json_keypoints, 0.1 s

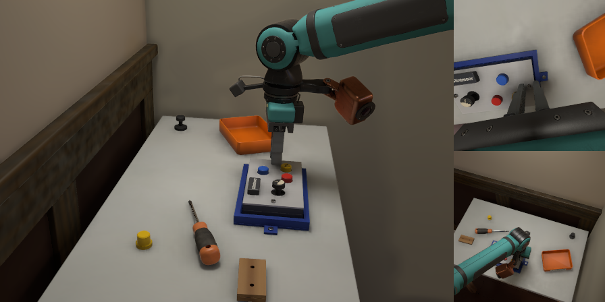R 740 -115 53, 0 0 -100, 36 -93 0, 17. Camera 498 747 470, 34 -84 -42, -92 -39 3
{"arm": {"points": [740.1, -115.4, 173.2, 733.7, -98.0, 53.2, 747.0, -132.9, 53.2]}}

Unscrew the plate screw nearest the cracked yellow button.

{"arm": {"points": [740.3, -115.3, 170.9, 734.9, -97.5, 50.9, 745.8, -133.2, 50.9]}}
